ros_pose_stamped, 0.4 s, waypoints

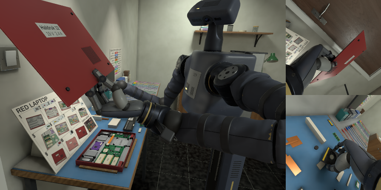R 462 -488 50, 0 -1 -100, 16 -99 1, 37, tips 15 12 125, 15 83 126, 6 45 63, -10 42 56, -22 42 51. L 482 321 443, 49 -14 86, -87 3 50, 0, tips 15 -41 124, 20 -53 125, 5 -51 125, -12 -48 117, -28 -53 108. Base. Camera 416 723 522, -11 -95 -29, -99 10 4
right_pose: {position: {x: 0.4617, y: -0.4883, z: 0.0497}, orientation: {x: 0.997, y: 0.079, z: 0.001, w: 0.003}}
right_gripper: {position: 0.0374}
right_thumb: {thumb_x: 0.0151, thumb_y: 0.0115, thumb_z: 0.1246}
right_index: {index_x: 0.0154, index_y: 0.0831, index_z: 0.1255}
right_middle: {middle_x: 0.0060, middle_y: 0.0447, middle_z: 0.0632}
right_ring: {ring_x: -0.0098, ring_y: 0.0417, ring_z: 0.0565}
right_little: {little_x: -0.0219, little_y: 0.0416, little_z: 0.0511}
left_pose: {position: {x: 0.4821, y: 0.3212, z: 0.4433}, orientation: {x: 0.226, y: 0.138, z: 0.660, w: 0.703}}
left_gripper: {position: 0.0000}
left_thumb: {thumb_x: 0.0153, thumb_y: -0.0412, thumb_z: 0.1236}
left_index: {index_x: 0.0204, index_y: -0.0533, index_z: 0.1247}
left_middle: {middle_x: 0.0054, middle_y: -0.0511, middle_z: 0.1252}
left_ring: {ring_x: -0.0118, ring_y: -0.0482, ring_z: 0.1174}
left_little: {little_x: -0.0275, little_y: -0.0532, little_z: 0.1082}
base: {forward: 0.0000, left: 0.0000, turn_left: 0.000}

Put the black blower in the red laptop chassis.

right_pose: {position: {x: 0.4575, y: -0.4201, z: 0.0585}, orientation: {x: 0.951, y: 0.310, z: -0.001, w: 0.001}}
right_gripper: {position: 0.0227}
right_thumb: {thumb_x: 0.0160, thumb_y: 0.0268, thumb_z: 0.1233}
right_index: {index_x: 0.0163, index_y: 0.0681, index_z: 0.1242}
right_middle: {middle_x: 0.0060, middle_y: 0.0452, middle_z: 0.0628}
right_ring: {ring_x: -0.0108, ring_y: 0.0425, ring_z: 0.0556}
right_little: {little_x: -0.0213, little_y: 0.0408, little_z: 0.0518}
left_pose: {position: {x: 0.4818, y: 0.3209, z: 0.4438}, orientation: {x: 0.226, y: 0.138, z: 0.660, w: 0.703}}
left_thumb: {thumb_x: 0.0154, thumb_y: -0.0792, thumb_z: 0.1006}
left_index: {index_x: 0.0194, index_y: -0.0293, index_z: 0.1118}
left_middle: {middle_x: 0.0049, middle_y: -0.0408, middle_z: 0.1194}
left_ring: {ring_x: -0.0111, ring_y: -0.0455, ring_z: 0.1162}
base: {forward: 0.0000, left: -0.0001, turn_left: 0.000}
